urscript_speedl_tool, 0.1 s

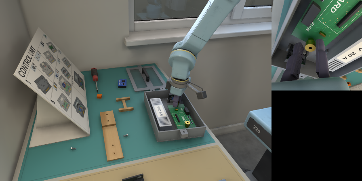R 159 449 571, 0 100 -1, -53 0 -85, 25. Base. Camera 495, 0 57 82, 100 -1 0

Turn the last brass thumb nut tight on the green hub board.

speedl(in_tool([0.019, -0.004, -0.002, 0.00, 0.00, -2.08]), a=5)
rq_move(170)
set_base([0.000, 0.000, 0.00])
